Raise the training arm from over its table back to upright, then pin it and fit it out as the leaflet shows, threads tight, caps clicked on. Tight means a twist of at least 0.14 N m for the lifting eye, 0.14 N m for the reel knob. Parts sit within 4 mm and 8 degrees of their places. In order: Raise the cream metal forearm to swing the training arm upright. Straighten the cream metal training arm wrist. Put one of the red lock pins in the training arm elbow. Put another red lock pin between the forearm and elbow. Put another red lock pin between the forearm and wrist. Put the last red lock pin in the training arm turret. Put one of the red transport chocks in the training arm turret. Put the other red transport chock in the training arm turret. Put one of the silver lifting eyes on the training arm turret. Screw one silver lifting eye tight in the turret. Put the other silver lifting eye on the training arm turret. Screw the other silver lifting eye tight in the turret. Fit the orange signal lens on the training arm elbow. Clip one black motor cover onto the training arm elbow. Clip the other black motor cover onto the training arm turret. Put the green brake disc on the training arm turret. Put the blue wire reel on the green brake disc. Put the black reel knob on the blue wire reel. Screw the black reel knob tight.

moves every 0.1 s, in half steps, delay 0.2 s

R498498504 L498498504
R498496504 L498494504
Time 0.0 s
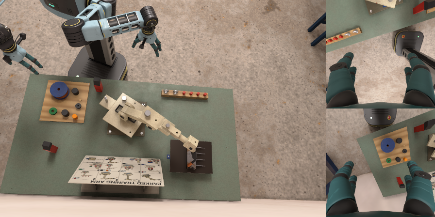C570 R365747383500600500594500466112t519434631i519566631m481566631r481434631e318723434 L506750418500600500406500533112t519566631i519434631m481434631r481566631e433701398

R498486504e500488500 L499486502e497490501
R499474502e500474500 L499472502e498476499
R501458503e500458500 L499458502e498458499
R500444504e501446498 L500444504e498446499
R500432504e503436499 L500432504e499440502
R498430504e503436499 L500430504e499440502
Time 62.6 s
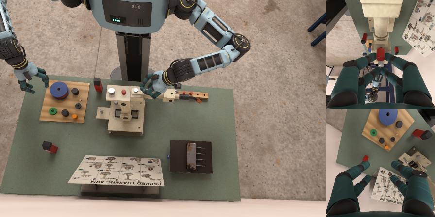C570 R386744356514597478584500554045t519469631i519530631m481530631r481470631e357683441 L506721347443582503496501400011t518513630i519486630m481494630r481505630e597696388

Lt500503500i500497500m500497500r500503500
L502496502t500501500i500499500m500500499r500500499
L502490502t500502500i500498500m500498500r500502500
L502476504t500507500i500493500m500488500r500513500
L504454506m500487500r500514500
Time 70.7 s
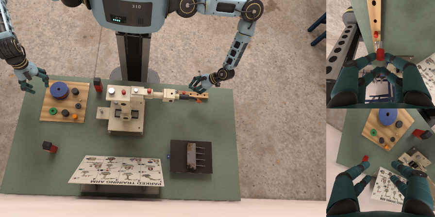C570 R386744356514597478584500554045t519469631i519530631m481530631r481470631e357683441 L574786383444583502497500400011t519513630i519485630m481495631r481505631e612682430

L448352454
L444354453
L444356453
L442358453
L438356451
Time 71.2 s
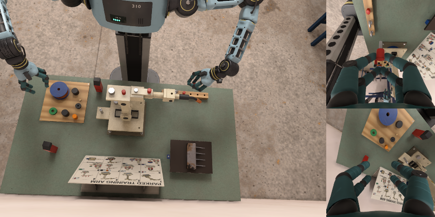C570 R386744356514597478584500554045t519469631i519530631m481530631r481470631e357683441 L564757374444583501497500400011t519513630i519485630m481495631r481505631e611675438

L436360449
L436364449
L431366445
L425368443
L421382442
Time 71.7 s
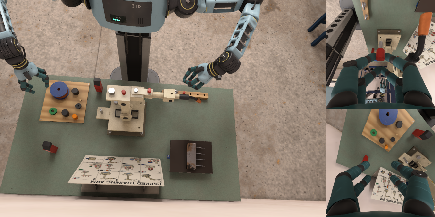C570 R386744356514597478584500554045t519469631i519530631m481530631r481470631e357683441 L552729363444583502497500400011t519513630i519485630m481495631r481505631e611676433

L421402442
L425440445
L434478451
L450512464
L467532478
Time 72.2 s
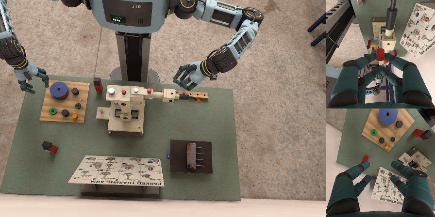C570 R386744356514597478584500554045t519469631i519530631m481530631r481470631e357683441 L538708352444583502496500400011t519513630i519485630m481495631r481505631e610685411

L484534491
L494526498
L498516502
hold
hold
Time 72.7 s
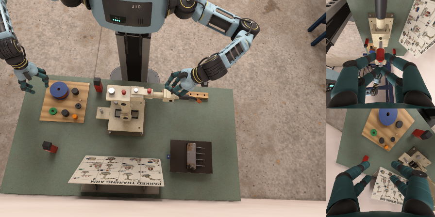C570 R386744356514597478584500554045t519469631i519530631m481530631r481470631e357682441 L531712346443582502496500400011t519513630i519485630m481495631r481505631e607689403

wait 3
L500500502
L500504502502500500500
L500508502
L500510502e500494498
L500512502502500500500
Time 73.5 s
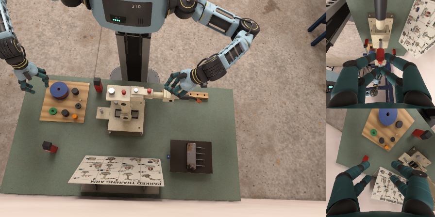C570 R386744356514597478584500554045t519469631i519530631m481530631r481470631e357683441 L531713346443582502497500400011t519513630i519485630m481495631r481505631e607690403

L500510502
L500508502
hold
hold
hold
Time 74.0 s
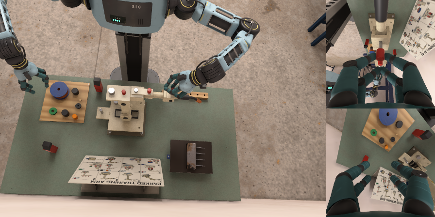C570 R386744356514597478584500554045t519469631i519530631m481530631r481470631e357683441 L530715346443582503497502400011t519513630i519485630m481495631r481505631e607689403

hold
L502502502
L502506502
L502514502
L500520504
L500524504
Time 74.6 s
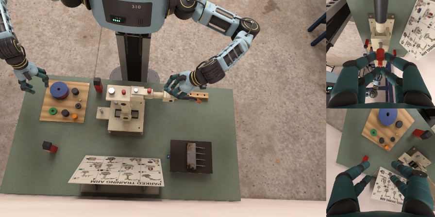C570 R386744356514597478584500554045t519469631i519530631m481530631r481470631e357683441 L531717346443582503497502400011t519513630i519485630m481495631r481505631e607689403

L500526504
L500522502
L502516502t500490497i500517493m500517491r500483491
Lt500497499i500506498m500506497r500494497
Lt500501500i500499500m500499500r500501500
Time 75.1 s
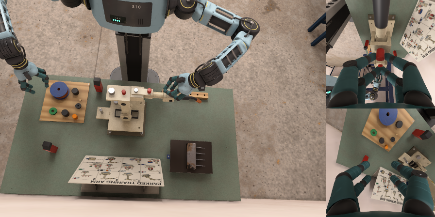C570 R386744356514597478584500554045t519469631i519530631m481530631r481470631e357683441 L530721346443582504496502400012t519513630i519485630m481495631r481505631e607690404

L500500502t500503500i500497500m500497500r500503500
L500498502t500500499i500500499m500500499r500500499
L500490502t500501500i500498500m500499500r500501500
L502476504t500508500i500492500m500487500r500513500
L502452506502498498500t500510501i500491501m500486500r500515500
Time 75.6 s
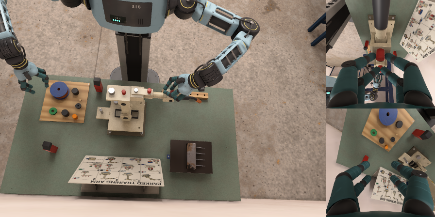C570 R386744356514597478584500554045t519469631i519530631m481530631r481470631e357683441 L530722346443582504497502400016t518516630i519483630m481492631r481507631e607690404

L506432510504494494500t500505501i500495501
L515418519506490490500t500500501i500501501
L526420533507484488500t500498500i500502500r500502500
L538452546509482484500
L547496558511480483500m500499500
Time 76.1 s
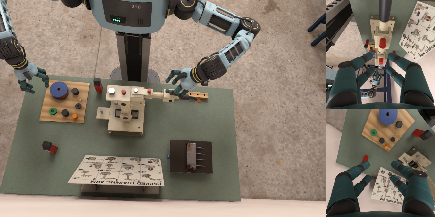C570 R386744356514597478584500554045t519469631i519530631m481530631r481470631e357683441 L532711348446584503500504400030t518523631i519477632m481479631r481522631e607688403

L555550565513478481500
L557592569513476481500
L557618567513476479500
L553628564511476479500
L549634560511476479500
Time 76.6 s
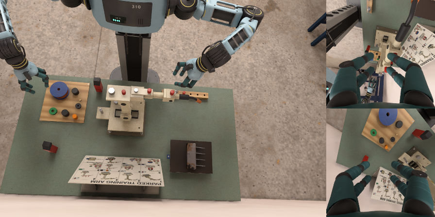C570 R386744356514597478584500554045t519469631i519530631m481530631r481470631e357683441 L542716359456590502517510402028t518522631i519478631m481478631r481522631e611684415

L547640558509474478500
L547646558509474478500
L547648558507472478500
L545644556507474480500
L543640554505474480500
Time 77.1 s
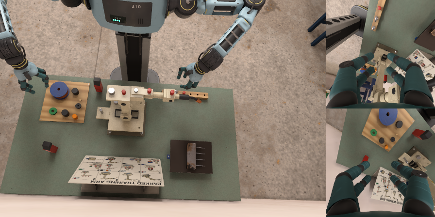C570 R386744356514597478584500554045t519469631i519530631m481530631r481470631e357683441 L552744370469595502536514408028t518522631i519478631m481478631r481522631e612678430

L541640552505474480500
L541642552503472478500
L539642552503472478500
L538642550503472480500
L536644550501472480500
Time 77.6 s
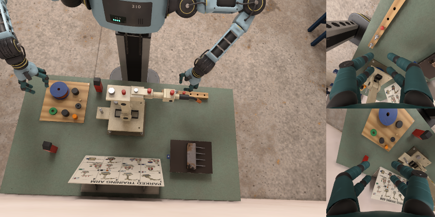C570 R386744356514597478584500554045t519469631i519530631m481530631r481470631e357683441 L561774380482598501554511417028t518522631i519478631m481478631r481522631e612678430

L536644548501474480500
L532632545499476480500
L528612537499478484500
L521586529499484488500
L515560521500488490500
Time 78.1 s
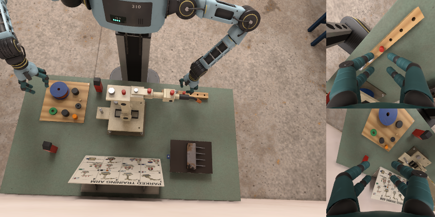C570 R386744356514597478584500554045t519469631i519530631m481530631r481470631e357683441 L568802389495600501569504428028t518522631i519478631m481478631r481522631e612690422

L509534514
L504516506
hold
hold
hold
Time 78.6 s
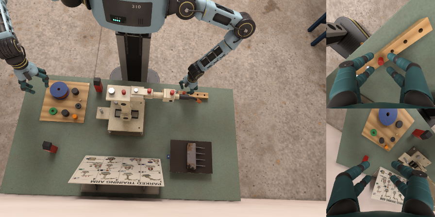C570 R386744356514597478584500554045t519469631i519530631m481530631r481470631e357683441 L571812392500600500574500433028t518522631i519478631m481478631r481522631e610698419

L502504502
L502510502
L502522502
L500532502e493520484
L500538502e491524482
L502536502i500501500m500501500r500499500e491522482
